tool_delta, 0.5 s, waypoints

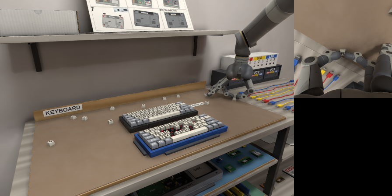R 429 328 875, -3 100 1, -88 -3 48, 8, tips 0 -18 158, 30 118 163, 0 14 160, -30 121 160. Base. Camera 352, -1 35 94, 100 2 0

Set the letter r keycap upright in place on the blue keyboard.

R587533470502498540492t500502499i500498502m500497499r500493506 B500500500
